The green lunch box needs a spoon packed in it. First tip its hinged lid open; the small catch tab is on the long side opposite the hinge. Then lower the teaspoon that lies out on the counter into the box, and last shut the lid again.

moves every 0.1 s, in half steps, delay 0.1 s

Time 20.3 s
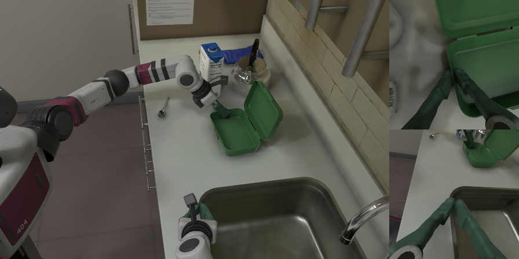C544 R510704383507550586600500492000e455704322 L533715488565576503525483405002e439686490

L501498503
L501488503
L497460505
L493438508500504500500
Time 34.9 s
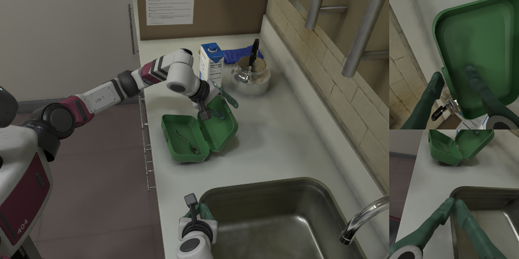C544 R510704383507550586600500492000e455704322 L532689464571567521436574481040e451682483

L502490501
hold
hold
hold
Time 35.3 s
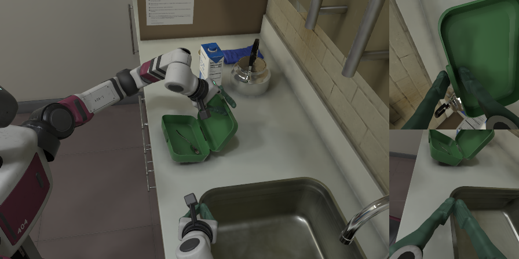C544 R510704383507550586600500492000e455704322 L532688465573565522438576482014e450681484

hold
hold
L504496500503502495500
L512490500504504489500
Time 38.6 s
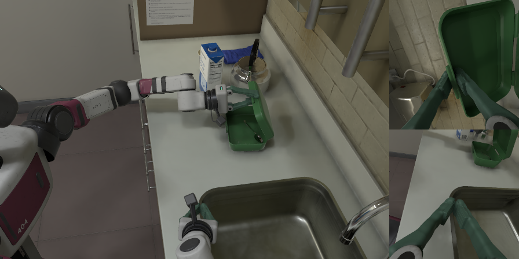C544 R510704383507550586600500492000e455704322 L555680470599489503511599500002e442694486

L492496502500498512500
L490492501501498519500
L493492501500500525500
L494496499498500529500
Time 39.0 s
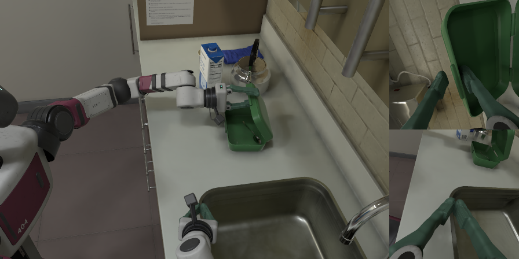C544 R510704383507550586600500492000e455704322 L553680471600501504499600500033e442690487

L494500499499500531500
L491504500499500531500
L488508500499500531500
L487512499499500531500
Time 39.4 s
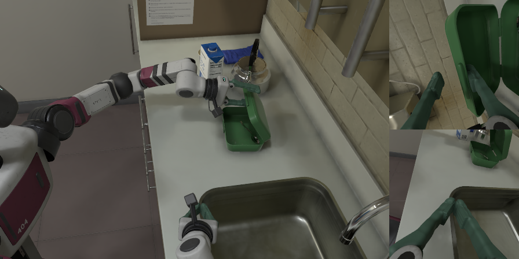C544 R510704383507550586600500492000e455704322 L552681471597525504475597499040e445685487

L485514498499500531500
L482518499500500530500
L479520497500500530500
L473522499501500528500
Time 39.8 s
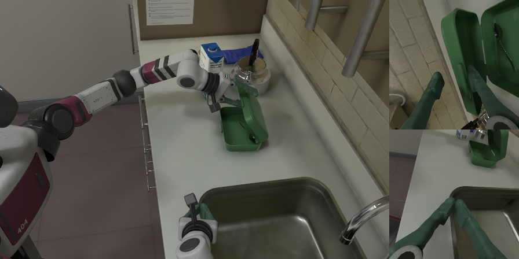C544 R510704383507550586600500492000e455704322 L549684471590544503456590498040e447683486

L469526499501500523500
L466528499499500518500
L470528500499500513500
L482516499
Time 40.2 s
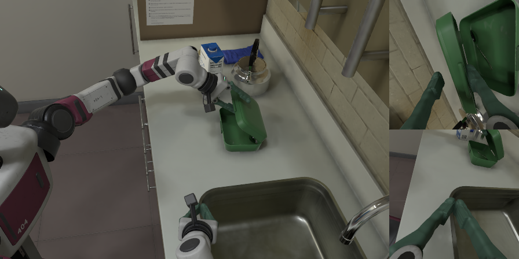C544 R510704383507550586600500492000e455704322 L541690470580560503440580498040e446682487

hold
L500500500
hold
hold
hold
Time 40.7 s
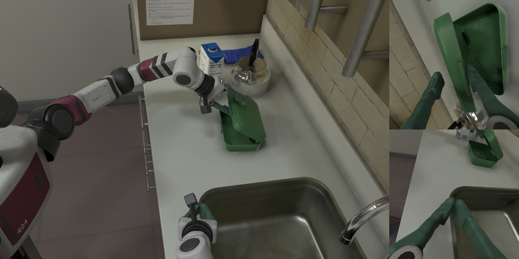C544 R510704383507550586600500492000e455704322 L540692470579562503438579498040e445682487

hold
L502500501
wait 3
L498500499500496509520
L496502500498494515500
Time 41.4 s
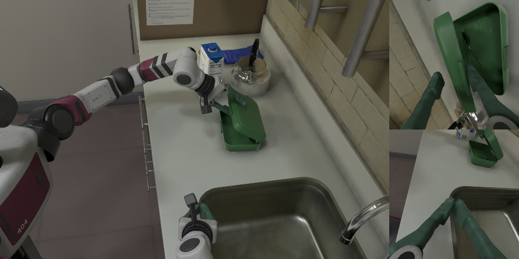C544 R510704383507550586600500492000e455704322 L540692471578562503438578498040e447682486

L494506499498496520500
L491512500499498522500
L489516499499500522500
L488520498499500522500
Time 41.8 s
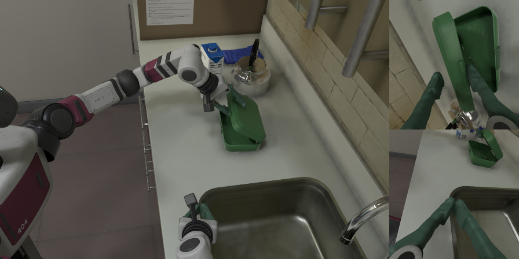C544 R510704383507550586600500492000e455704322 L539694470568574504427568495047e452682483

L483526497500500521500
L482532499499500518500
L484534500499500513500
L487532499
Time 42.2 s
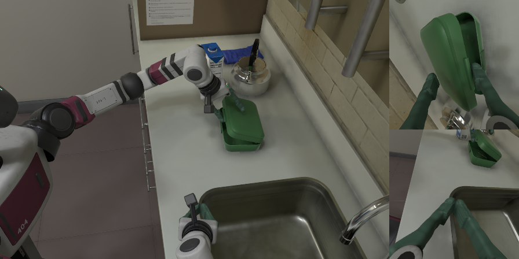C544 R510704383507550586600500492000e455704322 L536699470557582504418557495060e454683481

L494518499501500503500
hold
hold
L498498499
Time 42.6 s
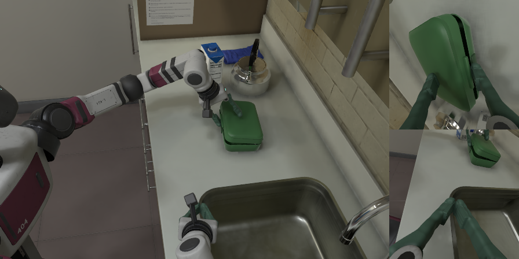C544 R510704383507550586600500492000e455704322 L534704470554584504416554495060e453684482

hold
L497500501
L489510499499498493500
L479518497500496488500
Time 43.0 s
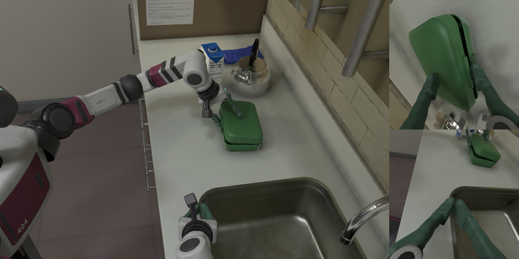C544 R510704383507550586600500492000e455704322 L534704470555583504417555495060e453684482

L470522497500498491500
L470522497500500496500
L480524498499500502500
L491528500498500508500
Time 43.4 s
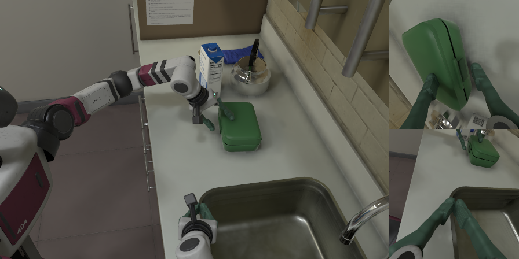C544 R509704383507550586600500492000e455704322 L528708469560580505420560494061e444685488

L497526501
hold
L501526503500500509500
hold
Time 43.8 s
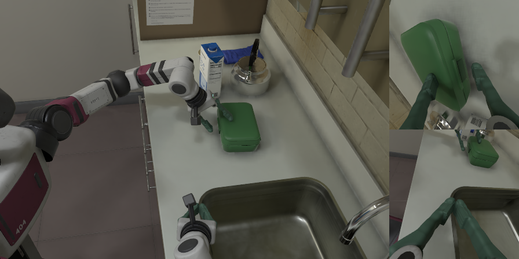C544 R509703383507550586600500492000e455704322 L527709469561579505421561493063e443685488

L501524503500500509507
hold
R505502503500500500540 L501522503499500511537
R505502503500500500540 L499502502
R505504503499500502540 L496476503
